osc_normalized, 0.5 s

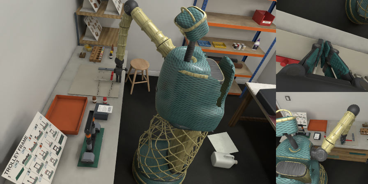R 505 -485 33, 0 0 -100, 0 100 0, 6. Base. Camera 399 1040 1223, -5 -75 -65, -99 -2 10

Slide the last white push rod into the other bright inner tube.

[0.014, 0.047, 0.399, 0.004, 0.018, -0.011, 1.00, 0.000, 0.000, 0.000]
